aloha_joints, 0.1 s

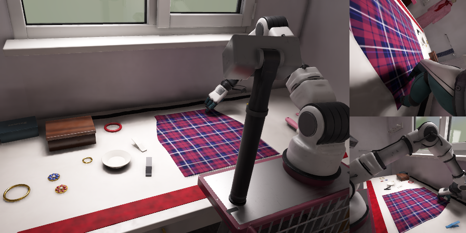R joints 9 57 -5 83 -126 -65 4, 912 -108 15, 37 21 -90, -49 87 0, 30, tips 14 16 124, 14 78 125, 6 43 74, -10 40 66. Camera -200 615 652, 80 -38 -47, -40 -92 6
[0.165, 1.000, -0.091, 1.457, -2.207, -1.132, 0.068, 0.31, 0.014, 0.016, 0.124, 0.014, 0.078, 0.125, 0.006, 0.043, 0.074, -0.010, 0.040, 0.066]

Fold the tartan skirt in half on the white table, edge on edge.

[0.159, 1.004, -0.093, 1.453, -2.213, -1.137, 0.074, 0.13, 0.015, 0.020, 0.124, 0.015, 0.074, 0.125, 0.006, 0.043, 0.074, -0.010, 0.040, 0.067]
